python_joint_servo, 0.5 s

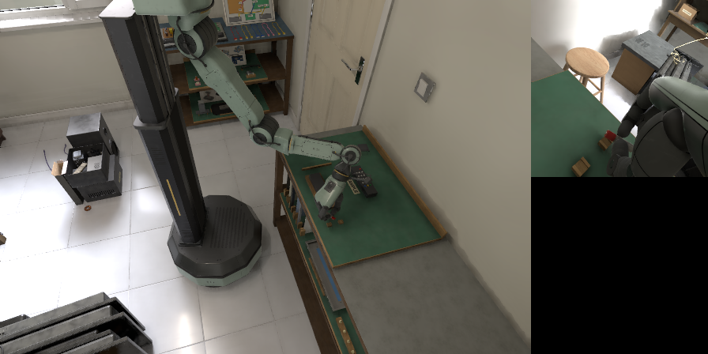R joints 19 31 64 -35 -105 122, 579 -306 60, 15 -12 -98, -80 -60 -4, 0, tips 22 46 128, 24 71 130, 8 53 78, -13 51 69. Torso joints 696. Camera 334 -1015 1087, -1 66 -75, 100 3 0
arm.servo_j([0.329, 0.535, 1.111, -0.608, -1.827, 2.126])
arm.gripper.move(0.000)
arm.move_thumb(0.022, 0.046, 0.128)
arm.move_index(0.024, 0.071, 0.130)
arm.move_middle(0.008, 0.053, 0.078)
arm.move_ring(-0.013, 0.051, 0.069)
torso.move(0.696)

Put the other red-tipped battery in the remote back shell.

arm.servo_j([0.224, 0.177, 1.544, -0.838, -1.424, 1.839])
arm.move_thumb(0.023, 0.049, 0.127)
arm.move_index(0.024, 0.069, 0.129)
